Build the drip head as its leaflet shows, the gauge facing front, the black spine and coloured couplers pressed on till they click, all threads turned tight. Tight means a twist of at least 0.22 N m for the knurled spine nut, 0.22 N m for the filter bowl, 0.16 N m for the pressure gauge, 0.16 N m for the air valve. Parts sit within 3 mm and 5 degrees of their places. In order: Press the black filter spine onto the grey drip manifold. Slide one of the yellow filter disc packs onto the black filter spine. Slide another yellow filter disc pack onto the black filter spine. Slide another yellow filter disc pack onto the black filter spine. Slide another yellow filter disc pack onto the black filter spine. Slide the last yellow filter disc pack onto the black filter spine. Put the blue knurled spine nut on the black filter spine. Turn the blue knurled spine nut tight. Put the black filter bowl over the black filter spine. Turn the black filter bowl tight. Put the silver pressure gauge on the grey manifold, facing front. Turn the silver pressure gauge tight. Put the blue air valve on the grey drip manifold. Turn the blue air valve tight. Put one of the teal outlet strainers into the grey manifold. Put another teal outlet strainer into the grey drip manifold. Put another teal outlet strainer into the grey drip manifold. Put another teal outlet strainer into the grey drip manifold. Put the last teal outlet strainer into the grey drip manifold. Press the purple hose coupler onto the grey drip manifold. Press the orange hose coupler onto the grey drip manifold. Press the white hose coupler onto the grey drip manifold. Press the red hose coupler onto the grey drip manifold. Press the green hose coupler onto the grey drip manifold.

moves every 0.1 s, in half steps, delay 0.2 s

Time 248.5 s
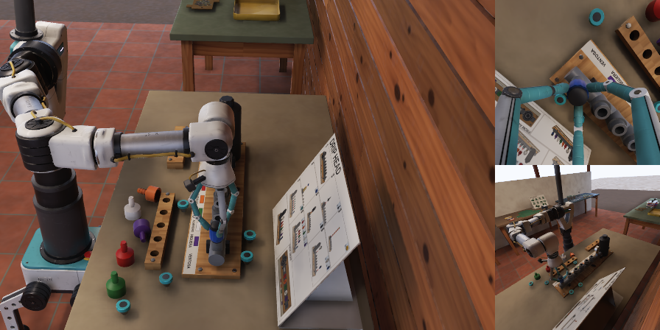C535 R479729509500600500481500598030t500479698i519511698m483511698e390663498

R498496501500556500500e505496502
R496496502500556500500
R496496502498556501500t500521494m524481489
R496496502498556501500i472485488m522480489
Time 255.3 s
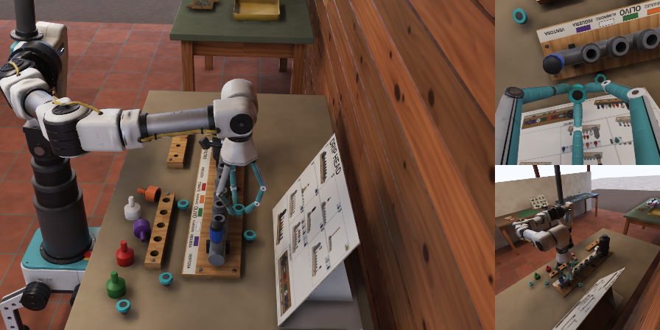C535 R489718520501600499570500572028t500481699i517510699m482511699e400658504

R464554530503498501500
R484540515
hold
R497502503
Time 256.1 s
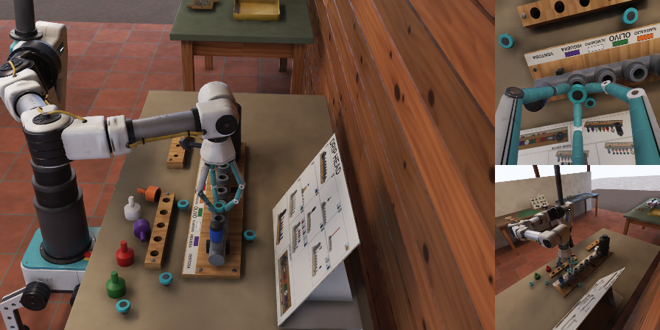C535 R480727528500600500569500572027t500481699i517510699m482511699e394661501

R496524502
R497526503
R497528503
R499528503
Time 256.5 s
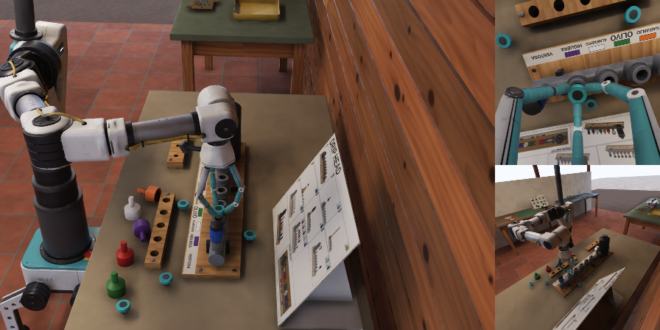C535 R479731528501600500569500572027t500481699i517510699m482511699e394663500

R498518501
hold
hold
R497498503500502500500t500507498i491495497m510494496
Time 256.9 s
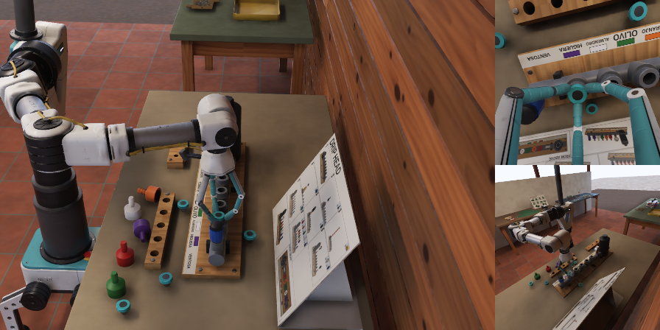C535 R479735528501600500569500572027t500481699i517510699m482511699e394664500

R499498503500504500500t500502499i497498499m504498499
Rt500499500i501500500m499500500
R499496503t500499500i501501500m499501500
R499480503t500498500i501501500m498501500
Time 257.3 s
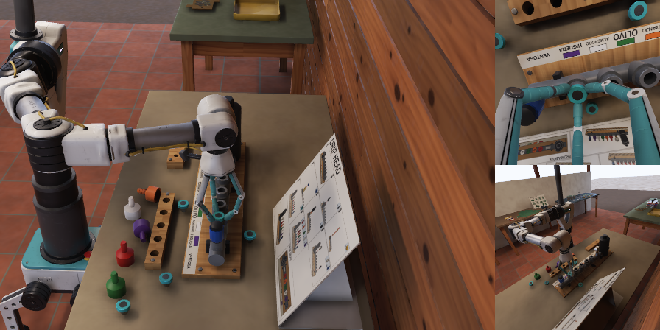C535 R480735528501600500570499571029t500480699i518510699m482511699e394664500

R502462504t500498500i502501500m498501500
R520458507500494500500t500495500i505503500m496502500
R542468513500486500500t500495500i505503500m496502500
R573492520500476500500
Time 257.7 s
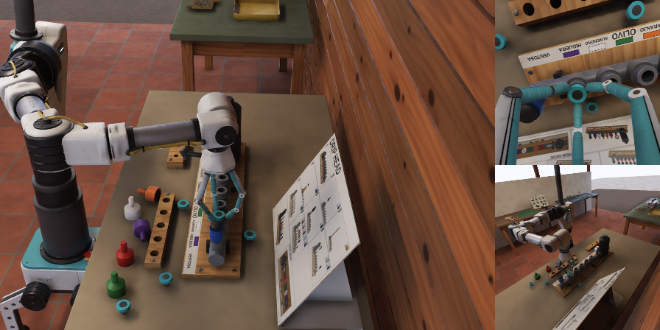C535 R480731528501600500570499571034t500477699i519511699m479513699e395663501

R590516524498472501500t500498500i502501500
R583548523498474501500t500499500
R563570518500480500500t500499501e559524543
R534574510499488498500
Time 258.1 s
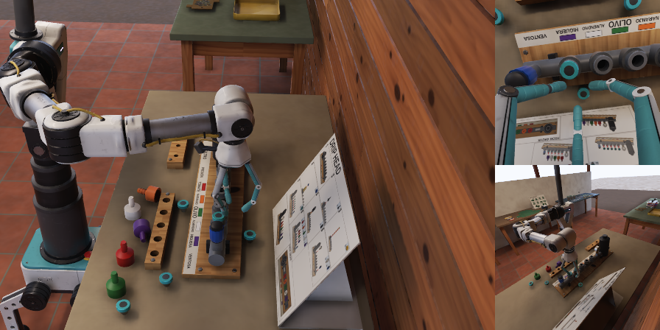C535 R493731531500600500559500581043t500473699i524514699m476514699e408663510

R515560505499494498500
R503536503
hold
hold
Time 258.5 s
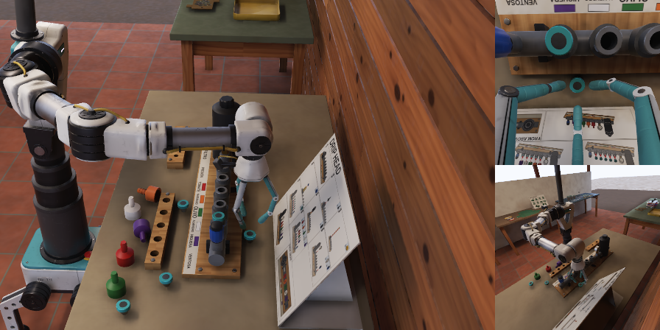C535 R500744532499600500553500585044t500472700i524514699m476514699e413666513

R496498502
hold
hold
hold
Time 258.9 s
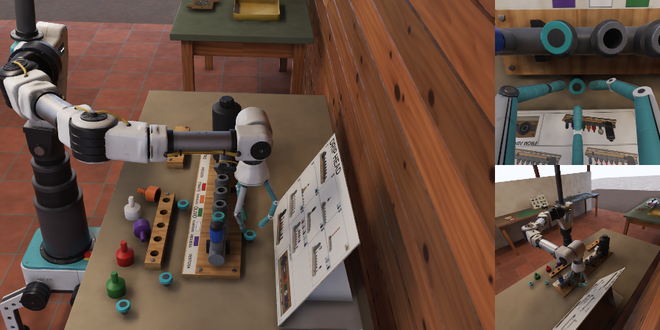C535 R500745532500600500553500585044t500472700i524514699m476514699e413667513

R499516503
R498534501
R498544501
R498540501499498498500
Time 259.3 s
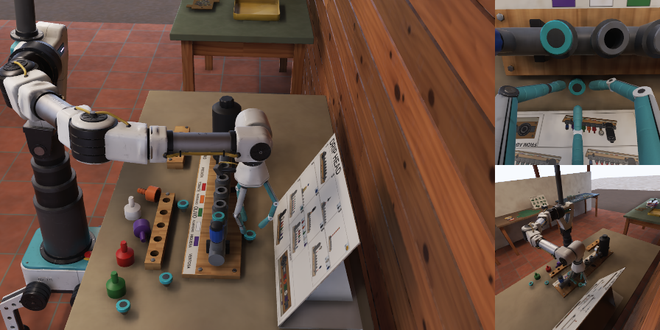C535 R500748532500600500553500585044t500472700i524514699m476514699e413668513

R497524503
hold
hold
hold
